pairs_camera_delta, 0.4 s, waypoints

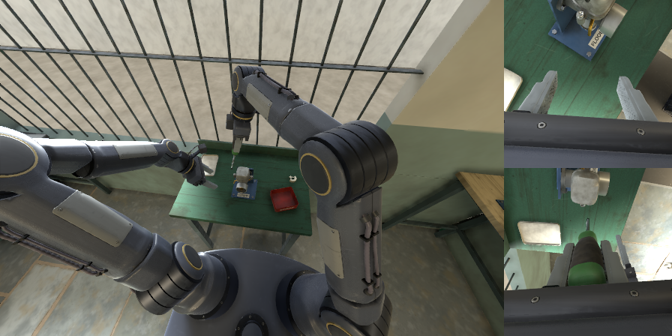R -54 -81 592, -21 61 77, 9 79 -60, 29. L -165 43 690, 47 40 79, 34 74 -58, 70. Base. Head 9 52. Camera 1534, 0 -61 -79

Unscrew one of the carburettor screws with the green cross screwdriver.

R: position x=-23 y=+6 z=+27 rotation rx=-4.1 ry=+34.9 rz=+25.6 grip=-10 | L: position x=+0 y=+0 z=+0 | base forward=+0 left=+0 turn_left=+0.0
